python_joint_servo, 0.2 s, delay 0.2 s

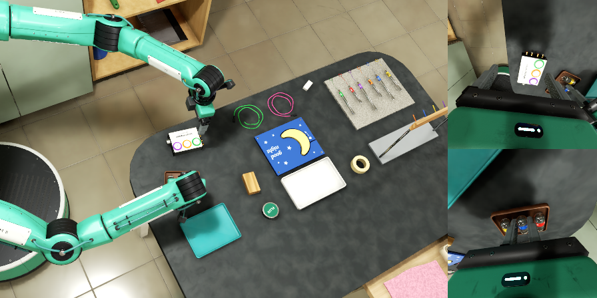R joints 64 10 -46 57 65 -95 -64, 744 -56 876, -6 36 -93, -99 -14 1, 20. L joints 77 15 -57 57 -116 108 -123, 757 154 964, -4 -2 -100, 39 -92 0, 100. Torso joints 601. Camera 666 -633 2340, 12 44 -89, 98 7 17
right.servo_j([1.113, 0.169, -0.794, 0.989, 1.136, -1.665, -1.118])
right.gripper.move(0.020)
left.servo_j([1.336, 0.268, -0.988, 0.993, -2.027, 1.879, -2.146])
left.gripper.move(0.100)
torso.move(0.601)

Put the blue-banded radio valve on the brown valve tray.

right.servo_j([1.111, 0.167, -0.795, 0.986, 1.135, -1.661, -1.120])
right.gripper.move(0.000)
